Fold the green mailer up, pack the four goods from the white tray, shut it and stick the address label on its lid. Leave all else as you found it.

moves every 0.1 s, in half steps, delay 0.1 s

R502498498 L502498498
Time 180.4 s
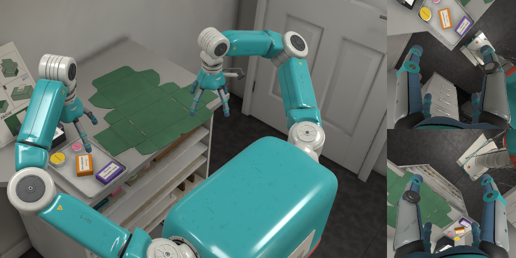C544 R521725516499600500429499430126t500427623i572500623m500572623r428500623e582697545 L426713465500600500571500571126t500573623i573500623m500427623r427500623e421692401

B500500498
B500500492
L500496498 B500500483
B500500474
L504496499 B500499466
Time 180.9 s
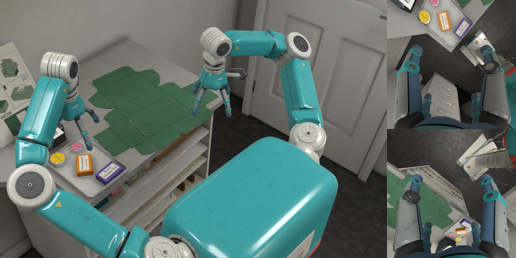C544 R524725516499600500426500433126t500427623i572500623m500572623r428500623e587697543 L428713470500600500574500568126t500573623i573500623m500427623r427500623e420692406

B500498459
L502498502 B500496453
B500495447
R502496500 B500493442
B500491437
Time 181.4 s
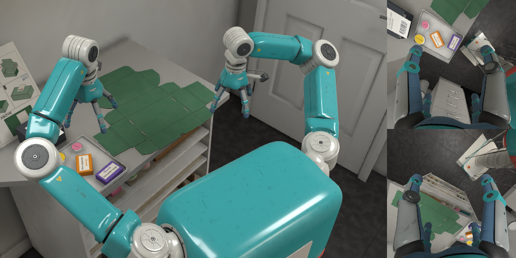C544 R542725517499600500414500448126t500427623i572500623m500572623r428500623e608697532 L439713489500600500585500553126t500573623i573500623m500427623r427500623e419692428

B500489432
R502498498 L502496500 B501486428
B502484424
B502481423
B503479423
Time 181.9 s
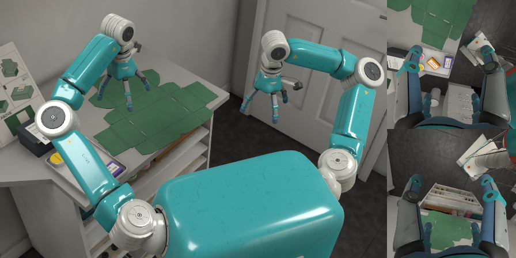C544 R566726513499600500404499471126t500427623i572500623m500572623r428500623e631697514 L459713512500600500595500530126t500573623i573500623m500427623r427500623e423692454

R500496500 B504476423
L502498500 B504473428
B504470434
B503467436
B503465440
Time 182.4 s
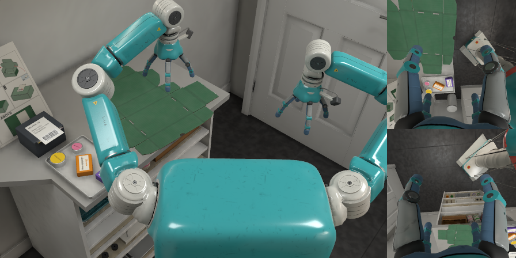C544 R595725501500600500400499506126t500427623i572500623m500572623r428500623e658697475 L495714537500600500600500495126t500573623i573500623m500427623r427500623e443692498

B502462443
B502459450
B501457454
L498496498 B501454461
B501452468
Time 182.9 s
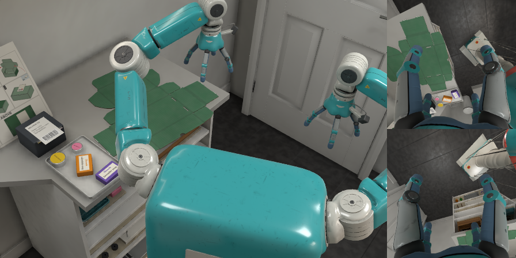C544 R613725486500600501405499531126t500427623i572500623m500572623r428500623e667697446 L525713547500600500595500470126t500573623i573500623m500427623r427500623e465692522

B501450475
B500448484
B499446492
B498445493
B497445494
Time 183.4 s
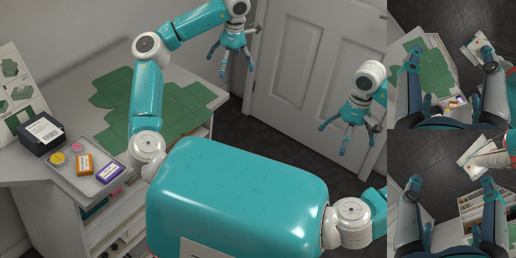C544 R619726481500600500409500541126t500427623i572500623m500572623r428500623e669697435 L538714551500600500592500460126t500573623i573500623m500427623r427500623e476692531

L499496496
R500498500 B502444500
B512444500
L505500503 B524444512
B534445518
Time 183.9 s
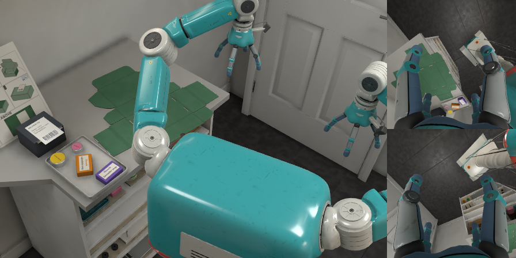C544 R624725481500600501410499544126t500427623i572500623m500572623r428500623e671697433 L545713554500600500590500456126t500573623i573500623m500427623r427500623e482692537

B543446521
B550447523
R500496500 L500496498 B556448523
B560450523
B561451524
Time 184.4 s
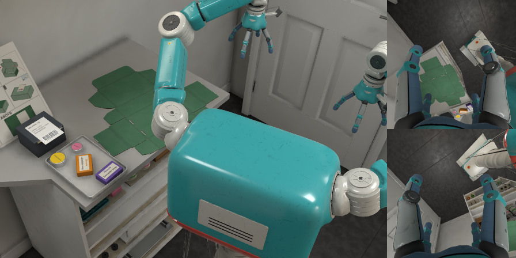C544 R637725507500600501411499545126t500427623i572500623m500572623r428500623e683697456 L558713580500600500590500456126t500573623i573500623m500427623r427500623e494692561

B559452524
B556453524
R497496495 B550454524
B542454524
L497496495 B533455525
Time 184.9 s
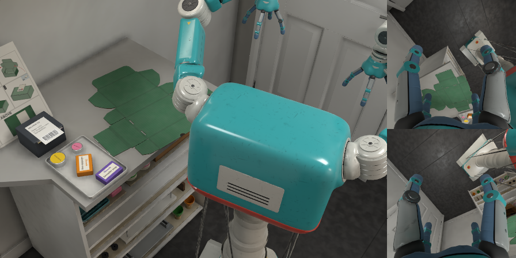C544 R652726538500600500411500545126t500427623i572500623m500572623r428500623e699697489 L573714611500600499590500456126t500573623i573500623m500427623r427500623e511692594

B522455525
B509455525
B501455527
L493494494 B497456525
B496458520
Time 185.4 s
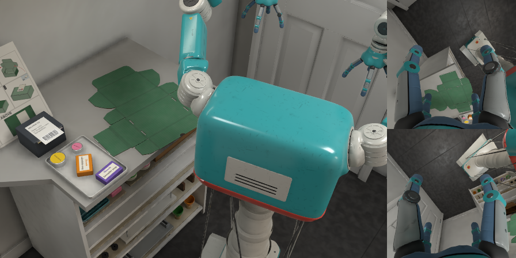C544 R652725547500600501409500541126t500427623i572500623m500572623r428500623e702697500 L570713616500600500592500460126t500573623i573500623m500427623r427500623e509692598

B495459519
B495460527
B495461531
B495463535
R500498500 B496464546
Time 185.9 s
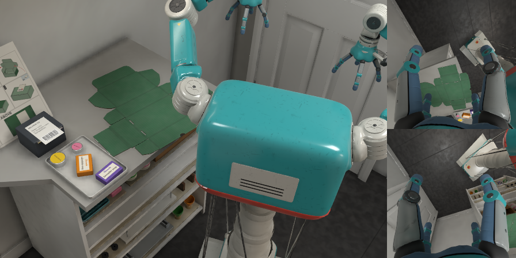C544 R645725555500600501404500529126t500427623i572500623m500572623r428500623e700697514 L555713614500600500596500472126t500573623i573500623m500427623r427500623e498692589

B496466552
L498498500 B496468562
B495470565
R498496498 L498496498 B495473564
B496476564
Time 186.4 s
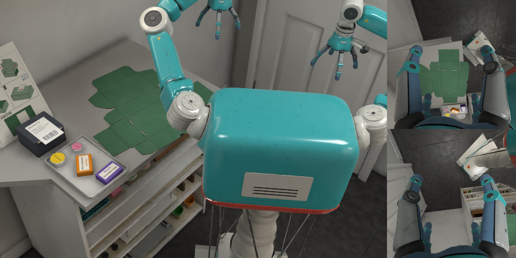C544 R628725569500600500400500506126t500427623i572500623m500572623r428500623e693697541 L527713604500600500600500495126t500573623i573500623m500427623r427500623e478692568

L500498500 B497479570
B498481579
B499484581
R498496498 B499487582
B499489582
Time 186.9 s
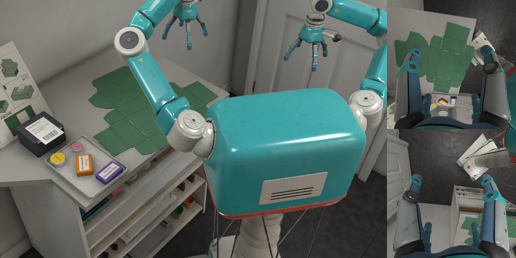C544 R603725581499600500403500475126t500427623i572500623m500572623r428500623e670697576 L495714584500600500597500526126t500573623i573500623m500427623r427500623e459692531

B500492581
B501495578
R500498500 B502498578
B502500575
B503503571
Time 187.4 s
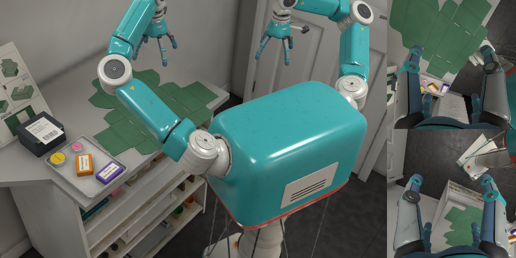C544 R578725585499600500413500451126t500427623i572500623m500572623r428500623e648697596 L474713560500600500586500550126t500573623i573500623m500427623r427500623e453692503

L500496498 B503506566
B502508561
B501510555
B501512547
B501514540
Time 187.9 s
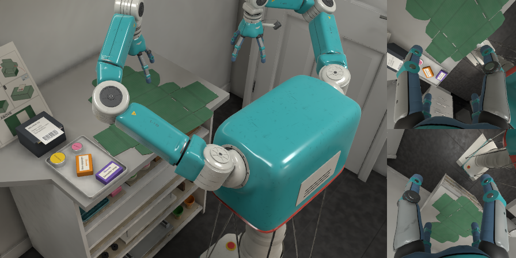C544 R555725585499600500427500432126t500427623i572500623m500572623r428500623e619697612 L460713536500600500572500569126t500573623i573500623m500427623r427500623e453692474

L500498502 B501516532
R502498500 B500517524
B499518517
B498519513
hold
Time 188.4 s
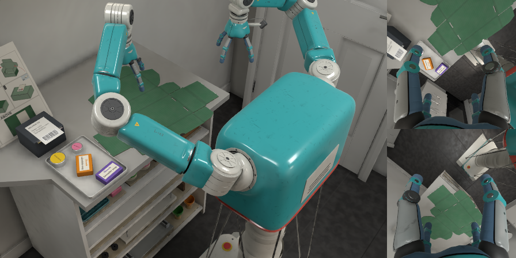C544 R545726584500600500434500425126t500427623i572500623m500572623r428500623e604697618 L455713526500600500565500576126t500573623i573500623m500427623r427500623e455692462

L502496498
hold
hold
hold
hold
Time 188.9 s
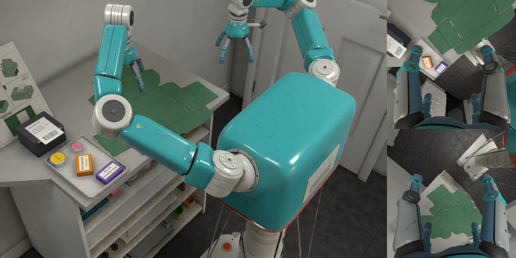C544 R545725584499600500435500424126t500427623i572500623m500572623r428500623e603697618 L455713525500600500564500577126t500573623i573500623m500427623r427500623e456692460

hold
R500496498 L500496498 B500500500
R502486498e502490500 L503486497e500488498
R503470497e502472498 L503470497e502472498
R502456498e503458497 L504456499e504460501
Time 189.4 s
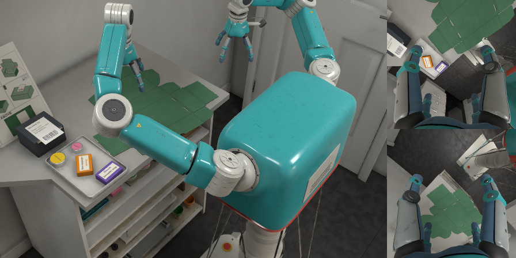C544 R545723584499600500435500424126t500427623i572500623m500572623r428500623e603696618 L455711524500600500564500577126t500573623i573500623m500427623r427500623e456691460

R502448498e503454497 L502448498e506454501
R502448498e503454497 L500446500e505454503
R502454498e502458498 L502452500e503458503
R502458500e502458498 L502458500e502460500
R500466500e504462501 L500468500e498464498
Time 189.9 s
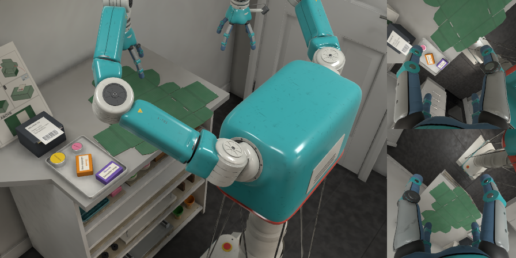C544 R545710584499600500435500424126t500427623i572500623m500572623r428500623e604682617 L455698525500600500564500577126t500573623i573500623m500427623r427500623e457677461

R500482498e502478500 L500482498e497478497
hold
hold
hold
hold
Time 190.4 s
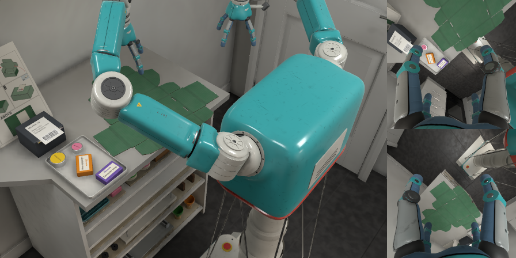C544 R545708584500600500435500424126t500427623i572500623m500572623r428500623e604679617 L455696525500600500564500577126t500573623i573500623m500427623r427500623e457674460

R485514503500494500500e497496497 L500520508500476500500e501494496
R466536507498486502500e491492496 L498546518498452500500e505484495
R459546509498482502500e487492495 L493556521496442499500e509480498
R459546509498482502500e483494494 L493554521498442500500e505494505
R461544508498484502500e476506497 L496554520498442500500e499512512
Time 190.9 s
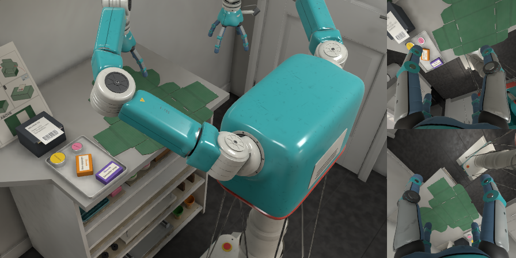C544 R537717585499600498443498418126t500427623i572500623m500572623r428500623e602678617 L454706529501600498534502594126t500573623i573500623m500427623r427500623e458672460

R459542507500484502500 L498556520498442498500
R459544507500482502500 L495556521498442498500
R459546507498482502500 L495556521498442500500
R461546508498484502500 L496554520498442500500
R461544508498484502500 L498556520498442500500
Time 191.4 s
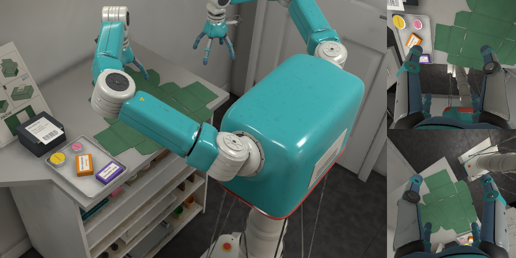C544 R526730588499600496457496410126t500427623i572500623m500572623r428500623e594683616 L453722535504600497480504598126t500573623i573500623m500427623r427500623e457677464

R459544507498482502500 L496558520498442500500
R457546509500482502500 L496556520498442500500
R459546509500484502500 L496556520498442500500
R459544507498484502500 L496554520498442500500
R462544506498484502500 L496556520498442500500
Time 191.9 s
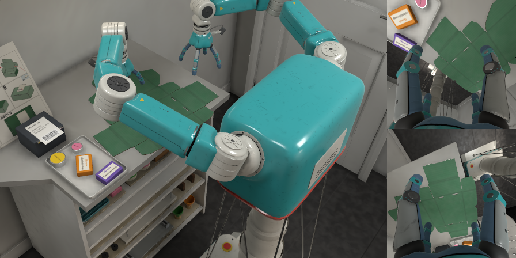C544 R513744590499600494474494404126t500427623i572500623m500572623r428500623e583693614 L451740541506600497427506569126t500573623i573500623m500427623r427500623e457685471

R461544508500482502500 L495556521498444500500
R459546507500482502500 L496556520498442500500
R459546507498484502500 L498554520498442500500
R459544507498484502500 L496556520498442500500
R463542508500484502500 L496552520498446500500
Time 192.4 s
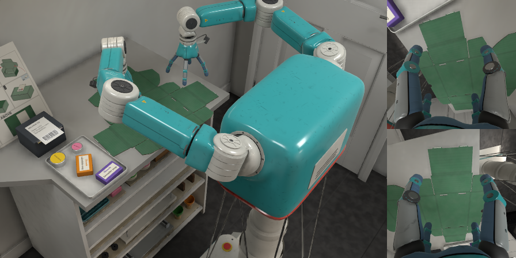C544 R503756593500600492489492401126t500427623i572500623m500572623r428500623e575700611 L449755547508600499404508526126t500573623i573500623m500427623r427500623e458692476

R478524505500490502500 L497532512498468500500
R494506501 L502508502500490500500
hold
R503496497
hold
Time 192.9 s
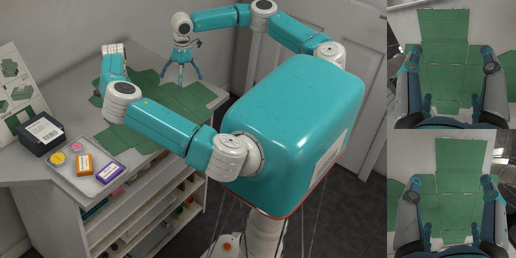C544 R499761593499600491495491401126t500427623i572500623m500572623r428500623e570704608 L449761549508600500401508506126t500573623i573500623m500427623r427500623e459696479

L500496500
R502494498
hold
hold
hold
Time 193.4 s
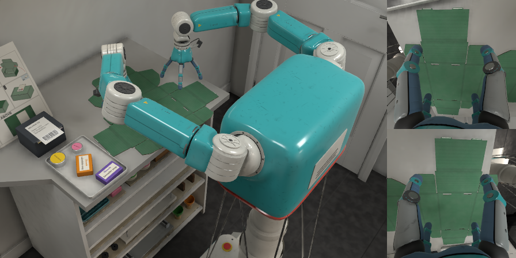C544 R499761593499600491495491401126t500427623i572500623m500572623r428500623e570704608 L449761549508600500401508506126t500573623i573500623m500427623r427500623e459696479

R500534502500502500500 L498534500
R497572503 L495572503500502500500
R497588505500502500500 L495590505
R497580505 L495580505500502500500
R500548502500502500500 L498546500
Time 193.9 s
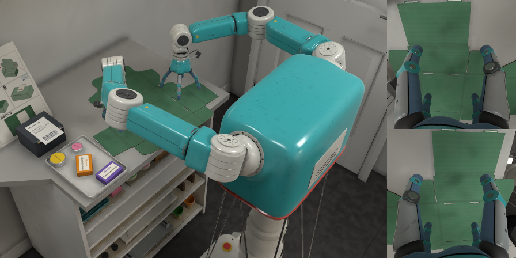C544 R498776595499600491493491401126t500427623i572500623m500572623r428500623e569711607 L447777550509600499401509507126t500573623i573500623m500427623r427500623e460704482

L500512498502502500500
hold
hold
hold
hold
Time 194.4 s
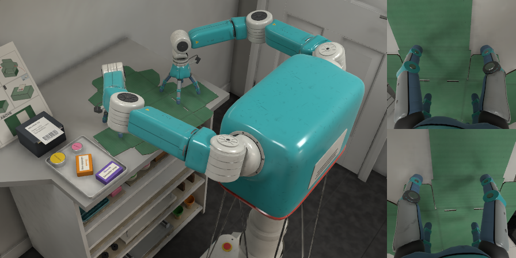C544 R498780595499600491492491401126t500427623i572500623m500572623r428500623e569714606 L447781550509600500401509508126t500573623i573500623m500427623r427500623e461708483

hold
L503494497
hold
hold
hold
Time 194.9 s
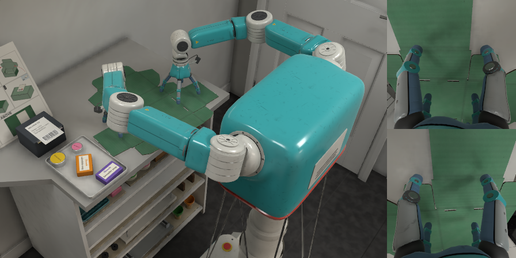C544 R498780595499600491492491401126t500427623i572500623m500572623r428500623e569714606 L447780550509600500401509508126t500573623i573500623m500427623r427500623e461708482

R502500498 L502500500
R502504498 L500504500
R502508498 L500508498
R500510498 L500508498
R500510498 L502508498
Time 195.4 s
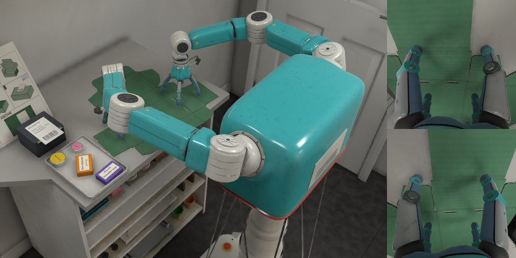C544 R498782595500600491492491401126t500427623i572500623m500572623r428500623e569715606 L447782550509600500401509508126t500573623i573500623m500427623r427500623e461709483

R502508498 L502508498
R502508500 L500508498
R500508500 L500508498
R502496498 L502496498
R502496500
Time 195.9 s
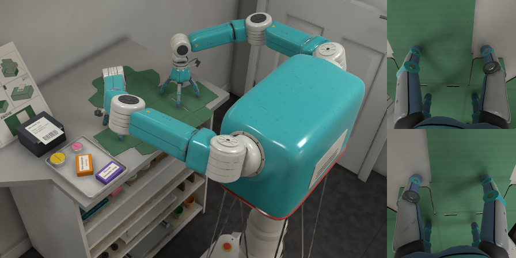C544 R498784595499600492492492401126t500427623i572500623m500572623r428500623e568716606 L447784550508600500401508508126t500573623i573500623m500427623r427500623e461710483

L500496500
hold
hold
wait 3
R500498498 L504498499
R500500498 L515500497500496502500
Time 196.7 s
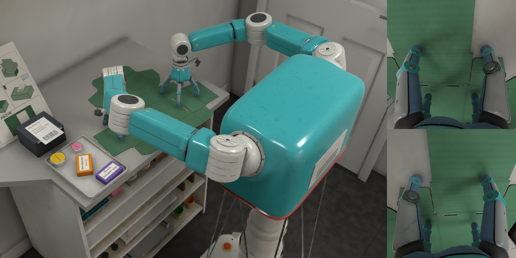C544 R498784595499600491492491401126t500427623i572500623m500572623r428500623e569716606 L447784550509600500401509508126t500573623i573500623m500427623r427500623e461710483

L530500493498492502500
R504498493500492500500 L537500490498490500500
R507498489500486502500 L537500490500488500500
R509498496500482502500t500502501 L539498490500486500500t500498501
R511500505500482500500 L537498490500486498500
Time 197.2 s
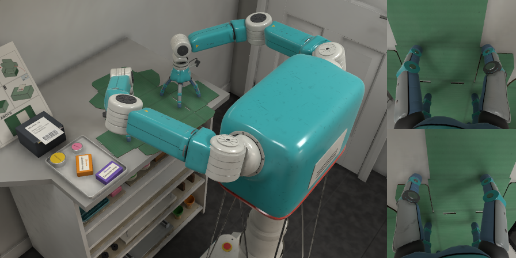C544 R498784594499600492499492400126t500426623i572500623m500572623r428500623e569716606 L455784548507600500400507499126t500575622i573500623m500427623r427500623e459707480

R509500504 L526498494500492498500t500497501
R504500501498496500500 Lt500496502
Lt500495502
Lt500494502
hold
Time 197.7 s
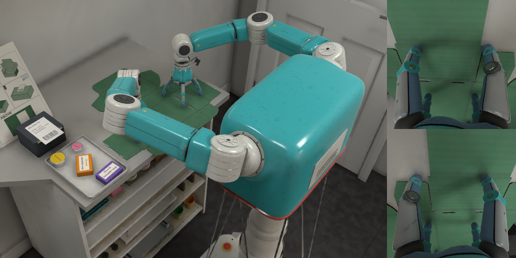C544 R500784595500600492506492401126t500427623i572500623m500572623r428500623e570716607 L459784547508600500400508494126t500575622i573500623m500427623r427500623e459707479

L502498498t500494502
L502498498500500498500
L502498500
Lt500494502
R496496499t500502501 L504492499500500500500t500496501i499500500m500501500r501500500
